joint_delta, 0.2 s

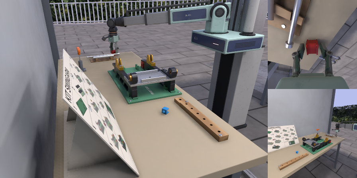R joints 36 84 146 146 0 -84 -62, 654 -440 826, 0 0 -100, 44 -90 0, 51. Torso joints 642. Base. Camera 1015 1127 1237, -28 -86 -43, -95 33 -3

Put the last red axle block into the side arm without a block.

R500499500500500502501500 B500500500
